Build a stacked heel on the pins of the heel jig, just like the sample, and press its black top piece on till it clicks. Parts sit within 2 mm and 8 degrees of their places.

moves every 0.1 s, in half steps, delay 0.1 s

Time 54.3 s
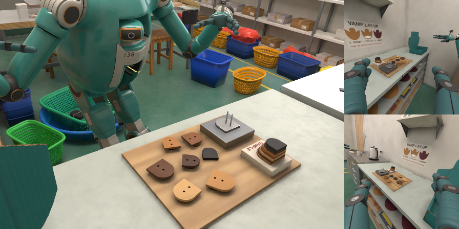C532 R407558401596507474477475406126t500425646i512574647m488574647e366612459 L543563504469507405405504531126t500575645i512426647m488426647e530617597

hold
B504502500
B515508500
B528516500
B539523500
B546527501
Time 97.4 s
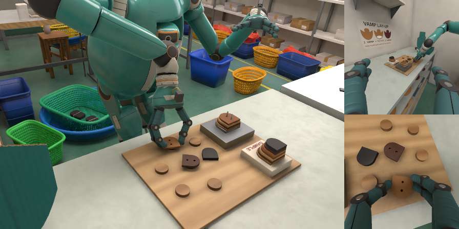C532 R505614398513586451410490458039t500472645i512526646m488530647e434528406 L578563500470507405405504531126t500575645i512426647m488426647e565617593

Ri500494499m500489498
Rt500506499i500499500m500490498
Rt500503500i500502501m500492499
Rt500502500i500504501m500493499
Rt500501500i500503501m500495500
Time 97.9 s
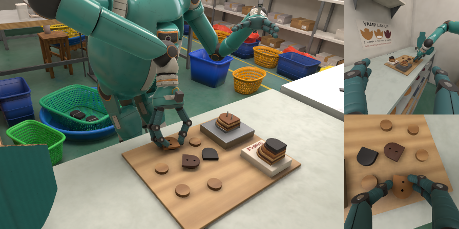C532 R505614398513586451410490458037t500472645i512522646m488531647e434528406 L578563500470507405405504531126t500575645i512426647m488426647e565617593

R500496500i500499500m500499500
R502486502i500497499m500500499
R511468506500498500500m500500499
R527452511500494500500m500499500
R551452521500488502500
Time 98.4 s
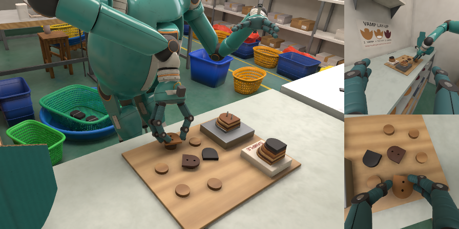C532 R508607399514586452411490456037t500472645i512520645m488532647e434526407 L578563500470507405405505531126t500575645i512426647m488426647e565617593

R575460530500482502500m500498500
R586462534500480500500e569482497
R586462534500480500500m500497500e571480500
R587464536500480500500e574482504
R585472537500480502500t500502499m500496500
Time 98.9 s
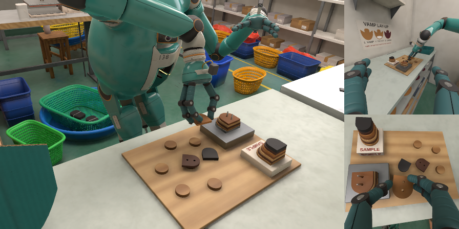C532 R530597408521586455420489441036t500473645i512520645m488532647e452522406 L578564500470507405405504531126t500575645i512426647m488426647e564617593

R582480533500480500500
R573492531500482500500m500496499
R554506524500486500500
R536512515500490500500
R515510505t500503499m500496499
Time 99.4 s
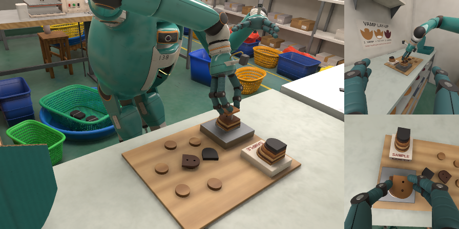C532 R547596416527587458430488430036t500472645i512520645m488531647e467522408 L578564500470507405405504531126t500575645i512426647m488426647e564617593

R504504501
hold
R500500500
hold
R500502500498500498500t500503499m500495499
R498504500496500499500t500504500
